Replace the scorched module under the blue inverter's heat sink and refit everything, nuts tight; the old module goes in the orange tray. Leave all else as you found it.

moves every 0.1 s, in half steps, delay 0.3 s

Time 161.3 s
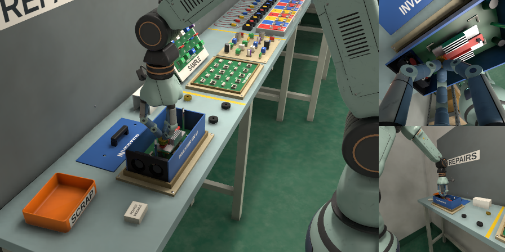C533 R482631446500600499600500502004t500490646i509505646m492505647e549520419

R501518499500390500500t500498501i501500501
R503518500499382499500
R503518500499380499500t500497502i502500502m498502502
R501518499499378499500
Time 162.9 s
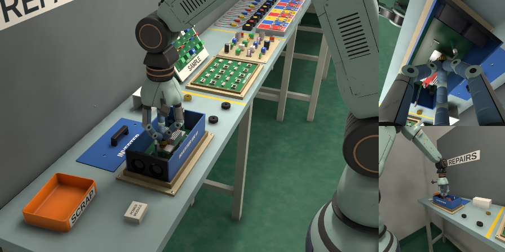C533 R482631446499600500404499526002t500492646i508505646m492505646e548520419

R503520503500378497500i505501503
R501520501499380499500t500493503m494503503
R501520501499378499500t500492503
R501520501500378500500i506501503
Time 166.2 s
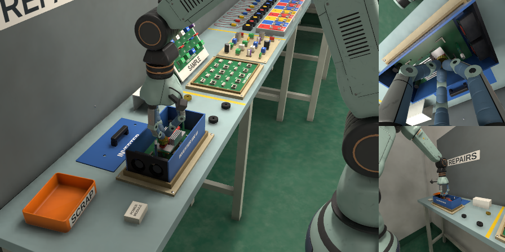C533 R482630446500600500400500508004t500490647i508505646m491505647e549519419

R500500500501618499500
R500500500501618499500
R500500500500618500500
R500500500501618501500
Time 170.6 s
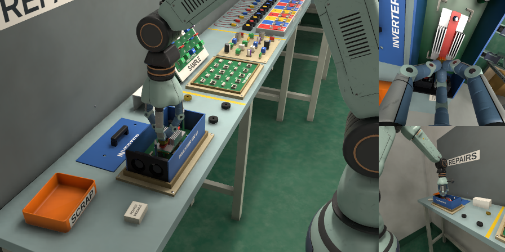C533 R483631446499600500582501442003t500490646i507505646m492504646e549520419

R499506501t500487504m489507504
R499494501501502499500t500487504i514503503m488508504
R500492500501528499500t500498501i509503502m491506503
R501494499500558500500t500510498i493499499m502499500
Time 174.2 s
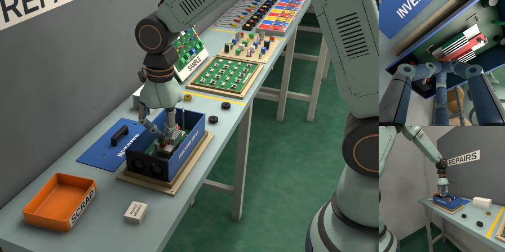C533 R482632447500600500599500512000t500493642i506502643m494502643e548520420

R504512498499378499500
R503512500499380499500m523488482
R503512500500380497500t500515492i479488484m522488484
R503512500500378497500t500512494i483490488m517491488
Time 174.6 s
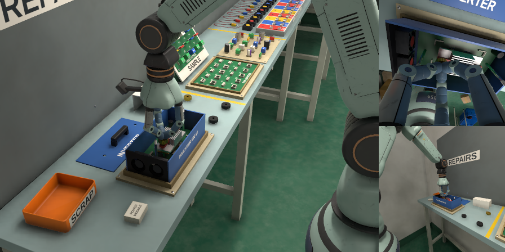C533 R482632446499600500554500584000t500494642i505503643m495502643e548520419

R503512500499378499500t500508497i487493492m513493492
R503512500499378499500t500509496i486492491m515492491
R503512500500380500500t500510495i485491490m516491490
R503514500500380500500t500509496i486491491m514492491
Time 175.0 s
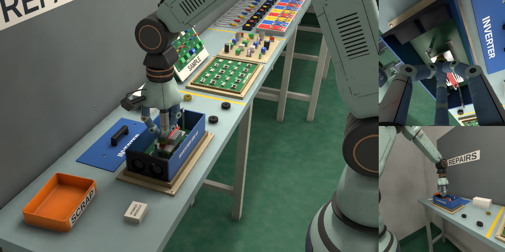C533 R482632446500600500469500595000t500494643i505503643m494503643e548520419

R503514500499380499500t500505498i491494495m510495495
R501514501499380499500t500501500i496497498m504498498
R501514501499378499500t500498501i498498500m502499500
R501514501500378500500t500499501
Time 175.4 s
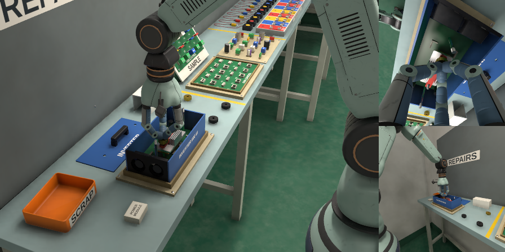C533 R482632446499600500407499536000t500494643i505504643m494503643e549520419

R501514501500380500500i497498499m504498499
R503514500500378500500t500502500i496497498m505498498
R501514501500378497500t500503499i495496497m506497497
R501514501500380497500i494496496m507496496
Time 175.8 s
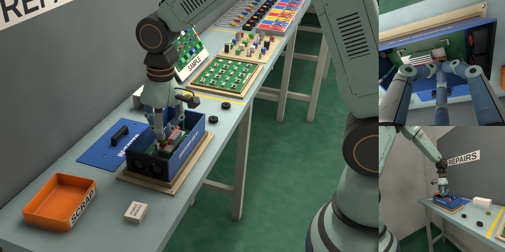C533 R482631446499600500413499451000t500493644i506504644m494503644e549520419

R501514501499378499500t500504498i493495495m508496495
R503514500500380500500t500505498i492494495m509495495
R501514499500378500500i491494494m510495494
R501514499499384499500t500506497i490493494m511494494
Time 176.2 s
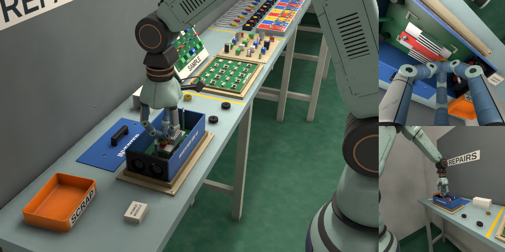C533 R482631446500600500483500401000t500493644i506504644m494503644e548520419

R501514499499400499500t500507497i489493493m512493493
R501514499499420499500t500508496i488492492m513493492
R501514499499454499500i487492492m514492492
R501514499499482499500t500509495i486491490m515492490
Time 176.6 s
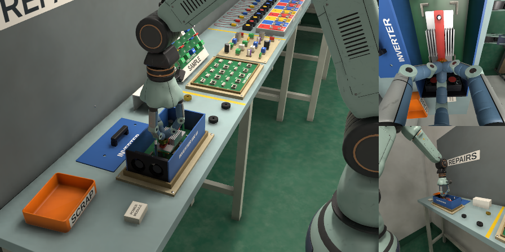C533 R482631447500600500563500423000t500494643i505504643m494503644e548520419

Rt500510495i485491490m516491490
Rt500511494i484490489m517491489
R501512499
R501500499t500507497i489493493m512494493
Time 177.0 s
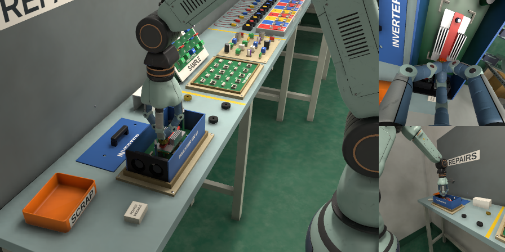C533 R482631446499600500582500443000t500494643i505504643m494503644e548520419

R501488499500504500500t500499501i499499499m502500499
R500486500500528500500t500494502i506503502m495504502
R500492500501558499500t500496502i503502502m497502502
R500498500501586499500t500502499i496498498m504498498
R500500500500608500500t500501501i500500501m500500501
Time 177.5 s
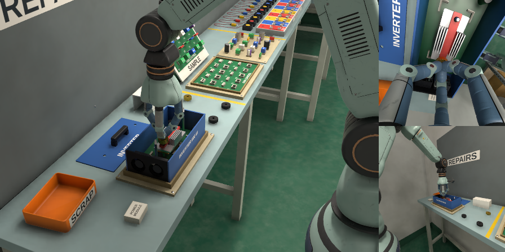C533 R482630446499600500580500440000t500492645i506504644m493503644e549519419

R500500500500616500500t500507497i491495495m509495495
R500500500500618500500t500498501i502501501m498501501
R500500500500618500500t500507497i491495495m509495495
R500500500500620500500t500498501i503502501m498502501
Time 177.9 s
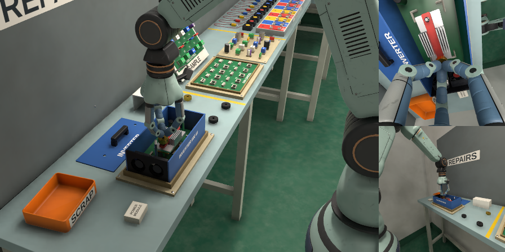C533 R483629446500600500524500403002t500491646i507504645m492504645e550519419

R500500500501618499500t500503499i496498498m504498498
R500500500501618499500t500501500i499499500m501500500
R500500500500618500500t500504499i495497498m505497498
R500500500500618500500t500504498i495497497m506497497
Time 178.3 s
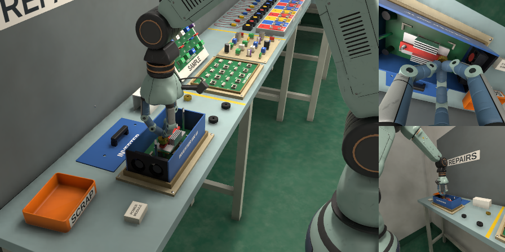C533 R483629446500600500440500420001t500491646i507504645m493504645e550519419

R500500500500620500500t500498501i502501502m498501502
R500500500500618500500t500498501
R500500500500618500500i502501501m498501501
R500500500501620499500
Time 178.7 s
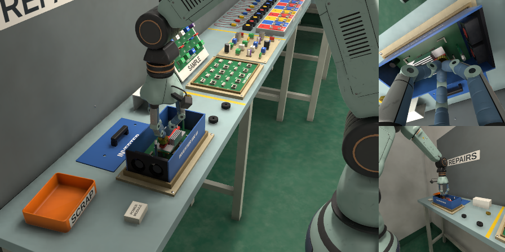C533 R483629446500600500400500497000t500492646i507504645m494504645e550519419

R500500500501618499500
R500500500500618500500
R500500500501618501500
R500500500501616501500
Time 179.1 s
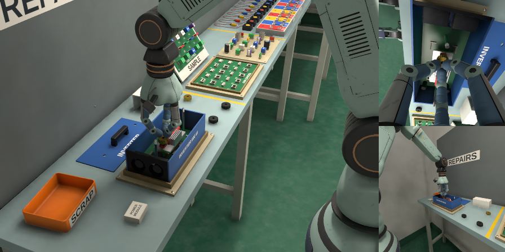C533 R483629446500600500435500576004t500490647i509505646m492505646e550519419

R500500500500616500500
R500500500500618500500
R500502500501618499500
R500500500501618499500
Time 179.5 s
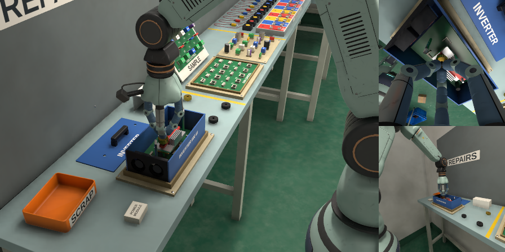C533 R482629446500600500517500599004t500490647i509505646m491505646e550519419

R500500500500618500500
R500502500500614500500
R500508500500598500500
R500514500500572500500
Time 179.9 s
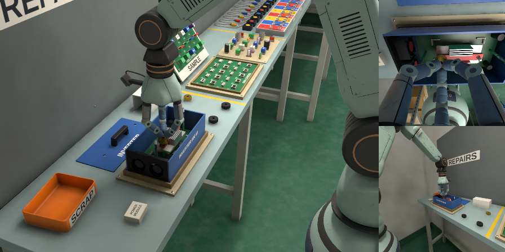C533 R482629446500600500587500549004t500490647i509505646m491505646e549519419

R500516500500514500500
R501518501501454499500
R503518500501412499500
R501518499499390499500t500498501i501500501
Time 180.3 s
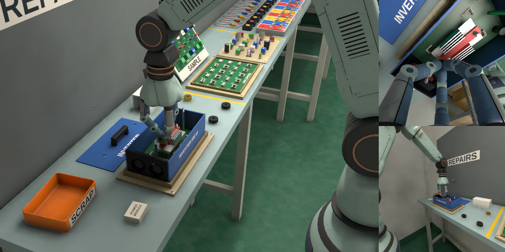C533 R482631446499600499599501489003t500491646i508505646m492505646e549520419

R503518500499382499500m499502501
R503518500499380499500t500497502i502500502m499502502
R504518498500378497500
R504518498500378497500t500501500i498499499m502500499
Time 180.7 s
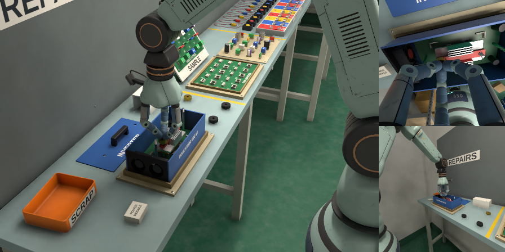C533 R482631446499600500585501552002t500492646i507505646m492504646e549520419

R504518498499378499500t500505498i493496496m507497496
R503518500499380499500t500506497i491495495m509496495
R504518501500380497500i493495496m508496496
R503516503501378499500t500507497i491494495m509495495
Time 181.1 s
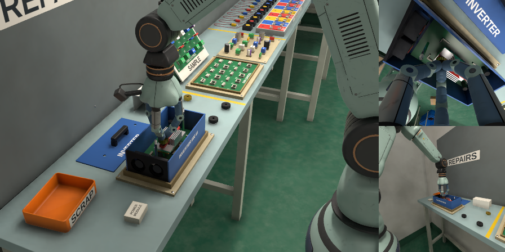C533 R482631446499600500513500599001t500492645i507504645m492504645e549520419

R503516503500378500500i490494494m510495494
R503516503499380499500t500507497
R503516503500380497500
R501516501501380499500
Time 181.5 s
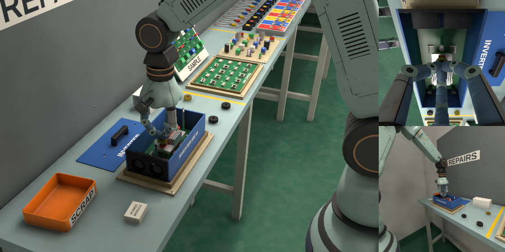C533 R482631446499600500431499573000t500493644i506503645m494503645e549520419

R501516501500378500500
R501516501499378499500
R501516501499378499500i491494495m509495495
R501516501500380500500
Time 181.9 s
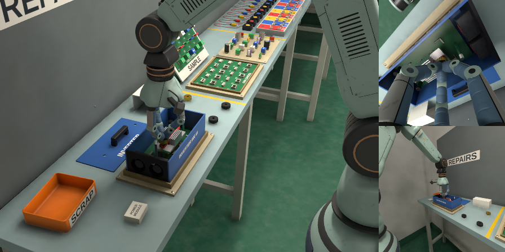C533 R482631446500600500400500493000t500494644i506504644m494503644e549520419

R501516501500378500500
R501516501500380500500t500505498
R501516501499378499500i492494495
R500516500499378499500
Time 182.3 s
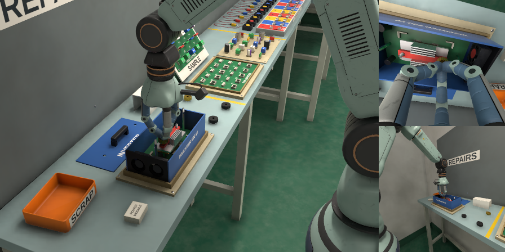C533 R482631446499600500442500418000t500494644i505504644m494503644e549520419

R500516500500380500500
R500516500500382500500
R500516500499398499500
R499516499499422499500m509496496
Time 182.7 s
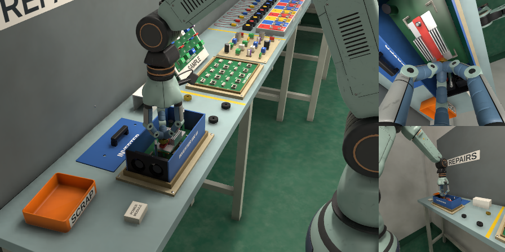C533 R482631446500600500527500404000t500494644i505504644m494503645e549520419

R500516497500454500500
hold
R501516499i493495496m508496496
hold
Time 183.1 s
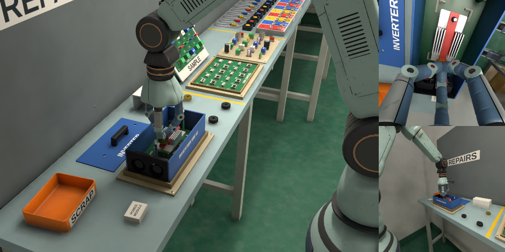C533 R482631447499600500580500440000t500494644i505504645m494503645e549520419

R501514499t500504498
R501502499t500501499i496497498m504498498
R501490499500502497500t500495501i504501500m497502500
R500486500499526499500t500483502i515508502m486509502
R500490500500554500500t500483502i515509502m485509502
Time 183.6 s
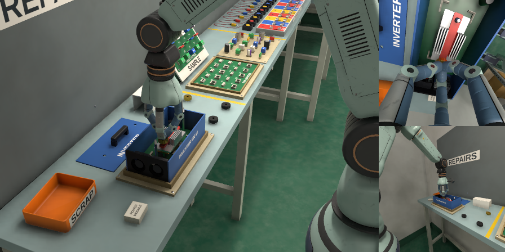C533 R482631446499600500582501443000t500493645i506504645m494503645e549520419

R500496500500582500500t500487501
R500498500500602500500
R500500500501612499500m498501500
R500502500501612499500
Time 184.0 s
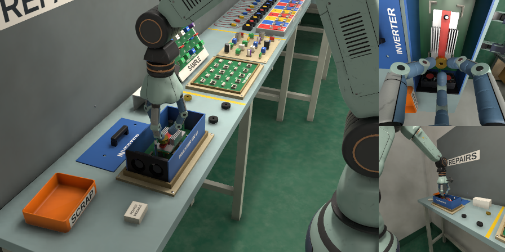C533 R483629446500600500563500422027t500477647i518510647m482510647e550519419

R500500500500610500500
R500498500500612500500
R500500500500612500500
R499502501501612499500
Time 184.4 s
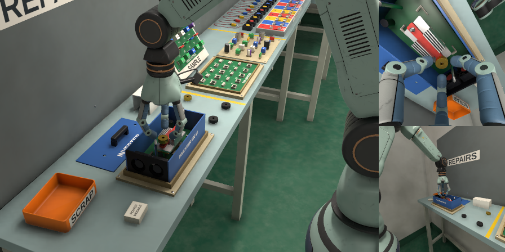C533 R483629446500600500485500401034t500475647i521513647m478512647e550519419

R499500501501612499500
R499498499500612500500
R500500500500614500500
R500502500500612500500
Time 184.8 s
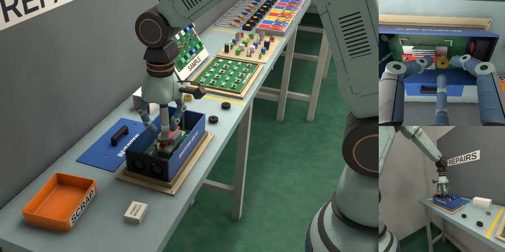C533 R483629446500600500416500445034t500475647i521513647m479512647e550519419

R500502500500612500500
R500498500501610499500
R500500500501594499500
R500504500500570500500
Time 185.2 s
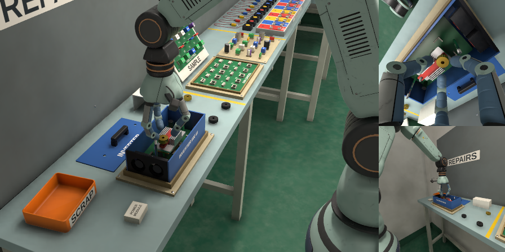C533 R482629446500600500404500526034t500475647i521513647m479512647e550519419

R500510500500540500500
R500516500
R500520500
R501518499t500505500i495497500m505497500
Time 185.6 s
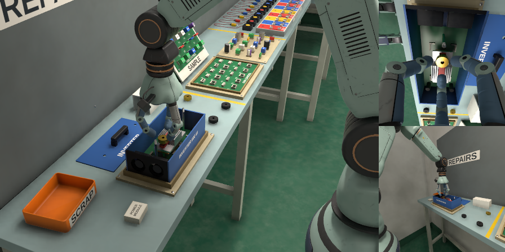C533 R482629446500600500438501578034t500475647i521513647m479512647e550519419

R501510499
R500504500t500505500
Rt500505500i495497500m505497500
Rt500505500i498499500
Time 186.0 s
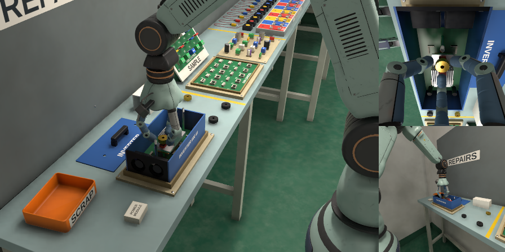C533 R483633446500600500440501580030t500477647i520512647m480511647e548520420

Rt500502499i495497498m504498498
Rt500505497i491495495m508496495
Rt500506496i489493494m509495494
hold
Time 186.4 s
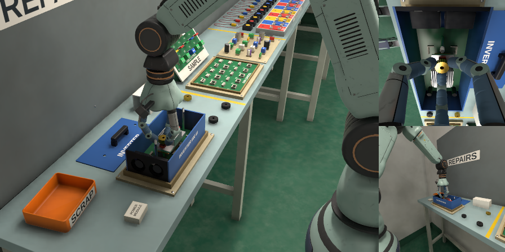C533 R482633446500600500439500580022t500481647i517510648m484509647e548520420

R500498500i490495495m508496496
R500496500
R501494501m507496497
hold
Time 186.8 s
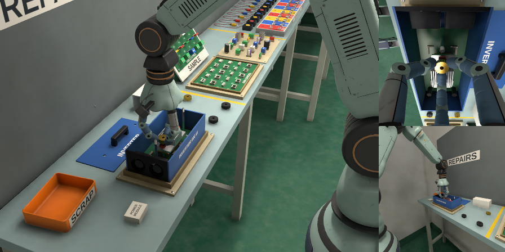C533 R482633446500600500439500580020t500481646i516509647m485508646e547520420

R500498500
Rt500507497i490494495m508495496
Rt500506497i491495495
hold
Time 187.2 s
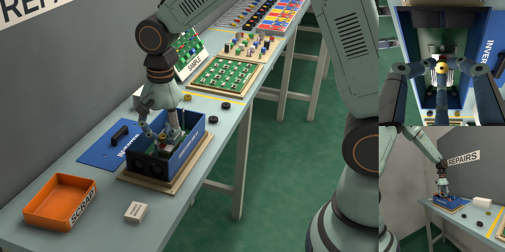C533 R482632446500600500439500579020t500482646i516509647m485508646e548520420

R500496500
R500480500t500506498
R503464506
R511452526
R520448553
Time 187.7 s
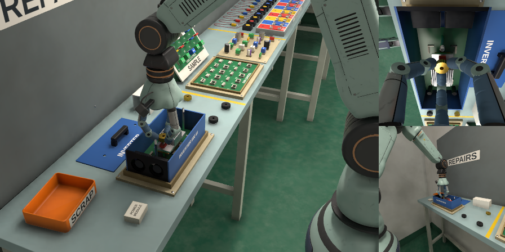C533 R482632446500600500439500580020t500482646i515509646m485508646e548520420

R529468578m508496496
R536488594t500508496i490494495m510495495
R538500599t500509496i489493494m511495494
R538500601t500510496i488492494m512494494
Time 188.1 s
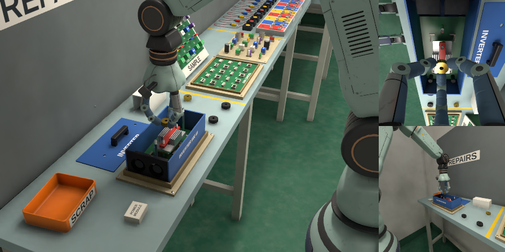C533 R485623452500600500439500580020t500481646i515509646m485508646e553518419

R539502600
R538502601i487492493
R536502600
R538500601501502501500
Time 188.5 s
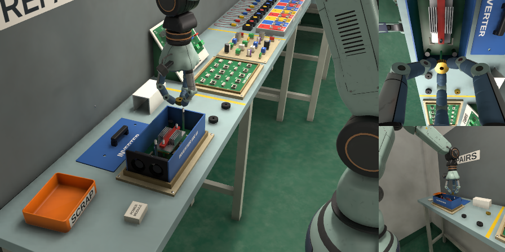C533 R493621473500600499439501579019t500482646i515509646m485508646e552519424

R539500600
R539504600
R534522593t500508496i488493494m510494495
R531544582t500509495i487493493m511493494
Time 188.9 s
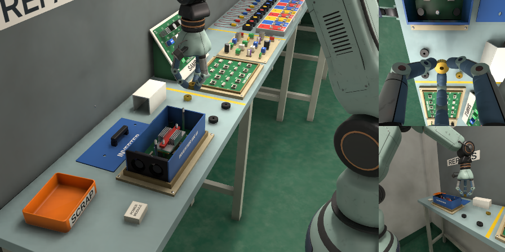C533 R501621495500600499440501580019t500482646i516509646m485508646e550523434

R520570553
R510590525t500509496
R503588506
R501574499
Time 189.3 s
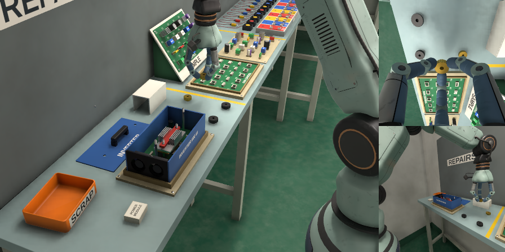C533 R509626516500600499440500580019t500482646i516509646m485508646e548530447

R500552497
R499534499t500507497i491494495m509495496
R500516500t500502499i497498499m503498499
Rt500499500i501501500m499501500
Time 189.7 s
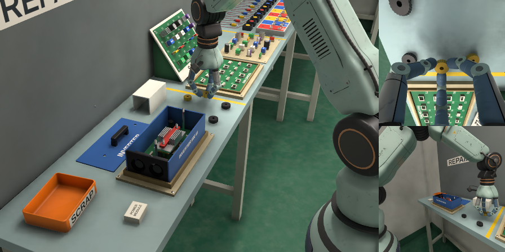C533 R511644519500600499440500580019t500482646i515509646m485508646e545536454

Rt500497500i503502500m497502500
Rt500496500i503502500m496502500
hold
Ri503502500m497502500
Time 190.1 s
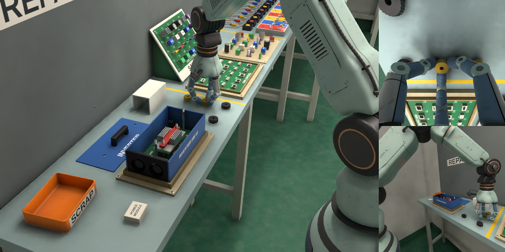C533 R510648519500600500440500580021t500481646i516509646m484508646e544538455

Rt500499500m498502500
Rt500499500i502501500m498502500
R500498500t500498501
R500494500
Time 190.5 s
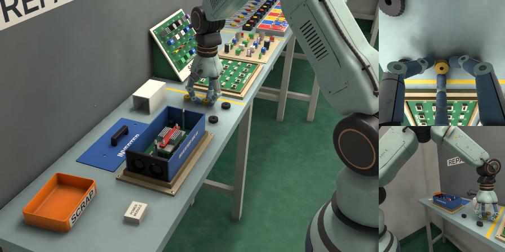C533 R511649519500600500440500580029t500477646i520511646m480510646e544538455

hold
Ri501500500
hold
hold
R500482500
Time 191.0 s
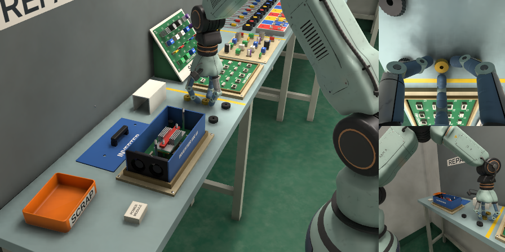C533 R510648519500600500440500580033t500475647i521512646m479512646e544537455

R500462500
R500438500
R499418499t500494500i505503501m494504501
R495408488500496500500t500487500i512507501m488507501
R489412471499492499500i511507500
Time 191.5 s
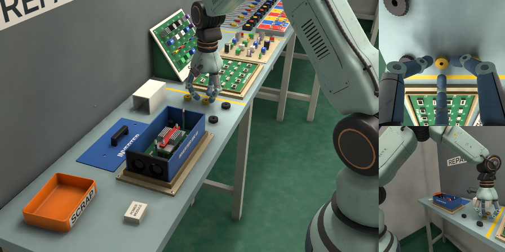C533 R510644519500600500440500580034t500475647i522512646m479512646e545536454

R477438445499486499500
R468470420500482500500
R464490406500478500500
R462498401500476500500
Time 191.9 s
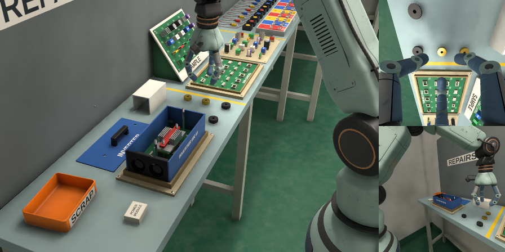C533 R509625516500600500438500578054t500464647i530517647m470517647e549529446

R463500404499476499500
R463500404497478500500
R464500403499478501500
R464500403500478500500
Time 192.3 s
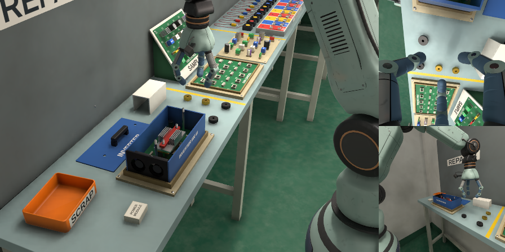C533 R502621497500600501426499567060t500462647i533519646m467519647e550523434

R464500406499478499500
R463502407497478500500
R467512417499480501500
R475526429499484501500
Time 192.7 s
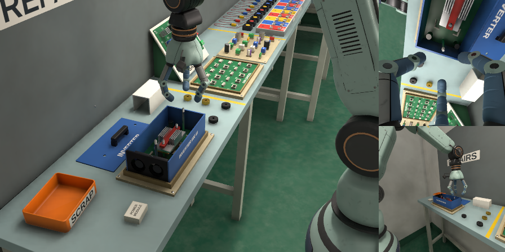C533 R494621475500600501416500554061t500462647i533519646m467519647e552519425

R485532457497490500500
R493532483
R499520499
hold
